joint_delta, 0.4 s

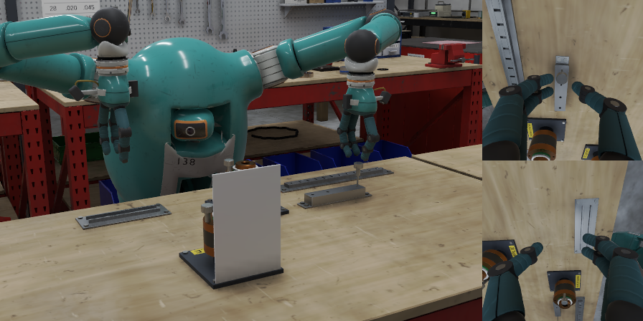R joints 118 92 -73 113 -69 98 50, 436 -302 1026, 1 -1 -100, -100 0 -1, 61, tips 0 -40 146, 12 38 147, -12 38 147. L joints 126 76 -93 105 -71 84 52, 496 231 967, 0 0 -100, 100 0 0, 28, tips 0 23 145, 12 -22 146, -12 -22 147. Torso joints 406. Base. Camera 1627 -632 1320, -86 43 -26, 45 89 -2

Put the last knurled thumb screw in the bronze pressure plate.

R500500500500500500500501t500499500i500500500m500501500 L485499497505488485502500t500499500i500500500m500500500
